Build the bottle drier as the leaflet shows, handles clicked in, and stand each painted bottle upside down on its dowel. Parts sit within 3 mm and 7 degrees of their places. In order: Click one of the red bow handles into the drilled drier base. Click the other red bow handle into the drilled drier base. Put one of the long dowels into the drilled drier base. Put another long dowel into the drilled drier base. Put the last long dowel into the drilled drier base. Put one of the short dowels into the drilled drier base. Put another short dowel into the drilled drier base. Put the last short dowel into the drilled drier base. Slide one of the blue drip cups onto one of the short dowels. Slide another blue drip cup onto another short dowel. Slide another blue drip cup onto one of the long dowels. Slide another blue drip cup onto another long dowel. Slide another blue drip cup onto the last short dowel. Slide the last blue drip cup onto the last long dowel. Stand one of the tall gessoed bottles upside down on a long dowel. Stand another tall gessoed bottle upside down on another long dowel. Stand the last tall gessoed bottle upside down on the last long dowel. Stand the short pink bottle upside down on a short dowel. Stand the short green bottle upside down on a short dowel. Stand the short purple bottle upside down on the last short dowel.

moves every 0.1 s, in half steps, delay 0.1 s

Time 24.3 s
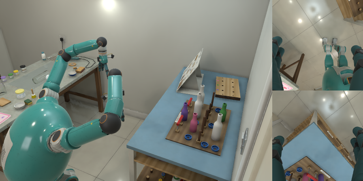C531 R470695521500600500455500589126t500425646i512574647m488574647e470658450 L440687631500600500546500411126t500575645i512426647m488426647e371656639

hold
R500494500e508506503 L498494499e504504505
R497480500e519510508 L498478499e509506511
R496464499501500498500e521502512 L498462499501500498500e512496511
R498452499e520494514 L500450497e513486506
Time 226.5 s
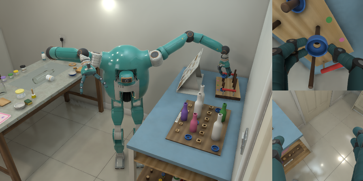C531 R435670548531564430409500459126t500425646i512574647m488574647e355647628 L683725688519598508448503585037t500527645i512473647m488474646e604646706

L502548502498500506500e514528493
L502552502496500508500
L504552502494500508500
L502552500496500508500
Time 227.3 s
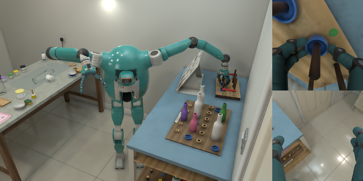C531 R435670548531564430409500459126t500425646i512574647m488574647e355647628 L684744688510599503447503585037t500527645i512473647m488474646e611656700

L500500500
hold
Lt500496499i500504499
Lt500499500i500501500m500501500
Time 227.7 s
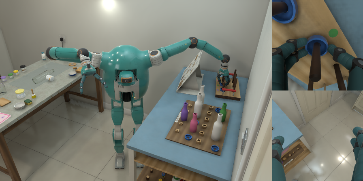C531 R435670548531564430409500459126t500425646i512574647m488574647e355647628 L684744688510599503447503585037t500527645i512473647m488474646e611656700

Lt500501500i500499500m500499500
Lt500502500i500498500m500498500
Lt500503500i500496500m500496500
Lt500504500i500495500m500495500
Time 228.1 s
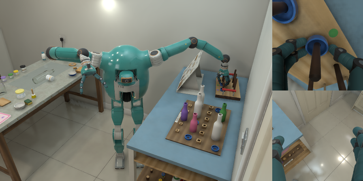C531 R435670548531564430409500459126t500425646i512574647m488574647e355647628 L684744688510599503447503585040t500529645i512472647m488473647e611656700

Lt500506500i500494500m500494500
Lm500495500
hold
hold
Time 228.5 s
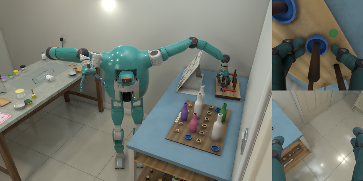C531 R435670548531564430409500459126t500425646i512574647m488574647e355647628 L684744688510599503447503585052t500535645i512466647m488466647e611656700

L500496500t500501500
L500478500
L500456500t500501500i500499500m500499500
L498440500
L500432500e489482517
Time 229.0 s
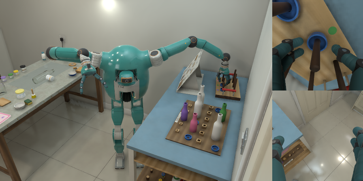C531 R435670548531564430409500459126t500425646i512574647m488574647e355647628 L684739688510599503447503585053t500536645i512465647m488465646e610654701

L500440500
L500452498500502502500
L500464494500512502500
L501470486500520504500
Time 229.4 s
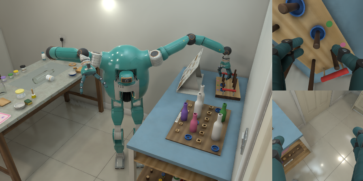C531 R435670548531564430409500459126t500425646i512574647m488574647e356647628 L684726688510599503448503585054t500536645i512465647m488465646e607651704

L500472472500526506500
L497474452500532508500
L494480434500534508500
L491486419499536510500
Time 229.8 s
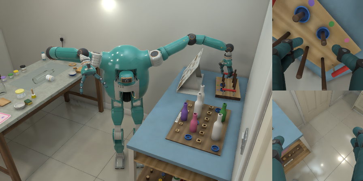C531 R435670548531564430409500459126t500425646i512574647m488574647e355647628 L683720682506600501465502594054t500536645i512465647m488465646e608651701

L485488409497536510500
L480492403498534508500
L474494400498532508500
L468496400496532508500
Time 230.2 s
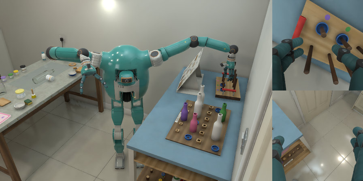C531 R435670548531564430409500460126t500425646i512574647m488574647e356647628 L680717662500600499492501600054t500536645i512465647m488465646e612652691

L464496402496530506500
L462496402496528506500
L458496403496528506500
L454496405496528504500
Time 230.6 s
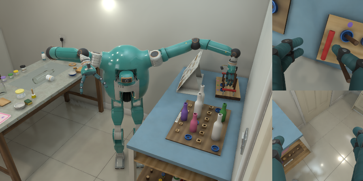C531 R435670548531564430409500460126t500425646i512574647m488574647e356647628 L672716640494600497514504599054t500536645i512465647m488465646e613654683

L449494407494526502500
L445492409494526502500
L443492412496524502500
L443492414496524500500
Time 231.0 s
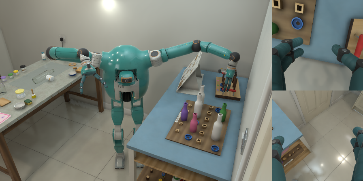C531 R435670548531564430409500460126t500425646i512574647m488574647e356647628 L661714620492599494535508593054t500536645i512465647m488465646e614655676

L439490414496524500500
L435490416496524498500
L435490418496524498500
L433488418496524498500e491498455
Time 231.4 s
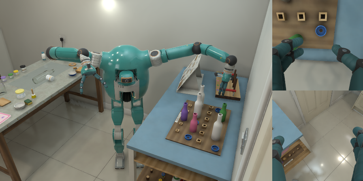C531 R435670548531564430409500460126t500425646i512574647m488574647e356647628 L650712603491599494549510587054t500536645i512465647m488465646e614657668

L431490420496524498500
L431488422496524496500
L430492424496522496500
L429490422496522498500
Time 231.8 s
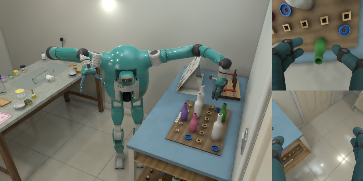C531 R435670548531564430409500460126t500425646i512574647m488574647e356647628 L633710583493599493566510574054t500536645i512465647m488465646e612657657

L426490423496524496500
L426492423496524496500
L426494425496524496500
L424494425496524494500
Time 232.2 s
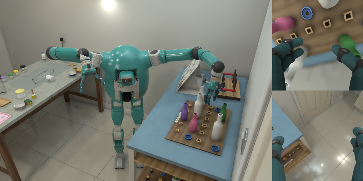C531 R435670548531564430409500460126t500425646i512574647m488574647e356647628 L617708566494599491579510561054t500536645i512465647m488465646e608658644

L424496427498526494500
L424498429498526494500e454494433
L424502427496528494500e450496433
L424504429496528492500
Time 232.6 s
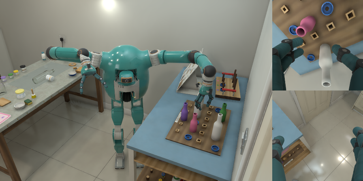C531 R435670548531564430409500460126t500425646i512574647m488574647e356647628 L601707550497600491589507544054t500536645i512465647m488465646e599658629

L426514431496530492500
L428520434496534494500
L443534448498532494500
L460546466498528494500
